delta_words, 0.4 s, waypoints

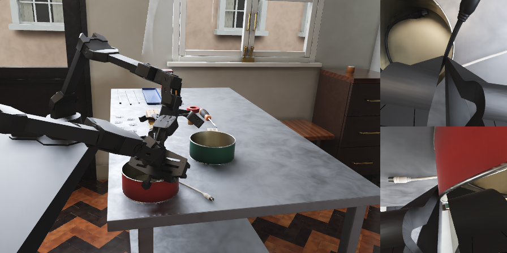R -25 397 751, 41 69 60, -86 8 50, 4. L -90 371 851, -23 95 -21, -7 20 98, 4. Camera 447, 1 32 95, 100 -4 0

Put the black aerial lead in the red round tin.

R right 0 tipaway 0 close 4 L right 5 down 2 near 20 tipaway 1 ccw 20 tipright 4 close 4
